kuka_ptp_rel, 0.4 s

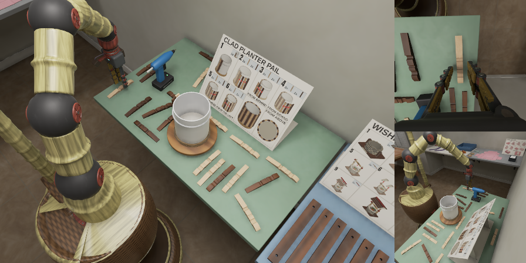R joints -45 18 30 88 0 45 44, 441 415 41, -1 -1 -100, -2 100 0, 40. Torso joints 124. Base. Camera 23 -472 1001, 40 38 -83, 69 -72 0

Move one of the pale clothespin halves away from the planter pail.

PTP_REL {A1 0.08, A2 1.01, A3 0.63, A4 -0.23, A5 0.00, A6 -1.44, A7 -0.08}
GRIP(30.4)
